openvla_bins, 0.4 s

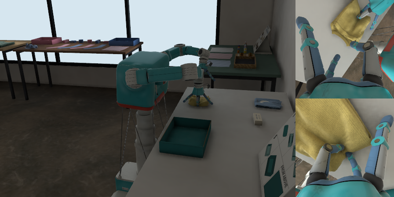R 344 36 2025, 6 91 42, -27 42 -87, 9, tips 0 -11 122, 92 0 112, 0 11 124, -96 0 109. L 392 -131 2169, -13 97 -22, -24 -25 -94, 40, tips 0 26 123, 92 0 112, 0 -27 123, -96 0 108. Base. Camera 781, -4 -93 -35

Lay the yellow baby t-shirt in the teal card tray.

128 127 130 128 128 128 0 128 128 128 128 128 128 128 122 130 128 128 128 128 128 128 128 128 128 80 128 128 128 128 128 128 128 128 128 128 128 128 128 128 128
